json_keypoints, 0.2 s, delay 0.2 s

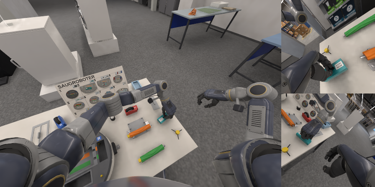R 411 -386 171, 0 0 -100, 71 70 0, 20, tips 15 29 124, 24 64 125, 6 64 125, -10 40 66, -22 39 59. L 392 -177 45, 0 -1 -100, 80 61 0, 2, tips 15 -37 124, 24 -54 125, 6 -54 125, -10 -40 65, -21 -39 59. Base. Head 0 52. Camera 109 -2 667, 61 0 -79, 0 -100 0
{"right": {"points": [410.6, -386.6, 291.1, 396.5, -400.0, 171.0, 424.6, -372.2, 171.1], "thumb": [15.0, 29.4, 124.2], "index": [24.0, 64.2, 125.1], "middle": [6.0, 63.7, 124.9], "ring": [-9.8, 40.1, 66.1], "little": [-21.6, 39.5, 59.3]}, "left": {"points": [392.5, -176.9, 164.9, 401.0, -170.9, 44.8, 383.7, -184.1, 44.9], "thumb": [14.9, -37.4, 124.2], "index": [23.6, -54.3, 125.0], "middle": [6.5, -54.0, 125.5], "ring": [-9.8, -40.2, 64.7], "little": [-21.2, -39.4, 58.5]}, "base": [0.0, 0.0, 0.000], "head": [0.002, 0.907]}

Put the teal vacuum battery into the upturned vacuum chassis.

{"right": {"points": [410.5, -386.6, 291.1, 396.3, -400.2, 171.1, 424.6, -372.2, 171.2], "thumb": [14.9, 29.5, 124.4], "index": [24.0, 64.3, 125.1], "middle": [5.9, 63.9, 125.0], "ring": [-9.9, 40.0, 66.0], "little": [-21.4, 39.5, 59.3]}, "left": {"points": [389.7, -176.6, 202.7, 397.5, -171.2, 82.7, 381.5, -183.3, 82.8], "thumb": [16.9, -57.3, 116.3], "index": [21.5, -46.2, 121.9], "middle": [5.2, -44.6, 120.6], "ring": [-9.8, -40.2, 60.9], "little": [-20.9, -39.6, 55.0]}, "base": [-0.1, 0.1, 0.000]}
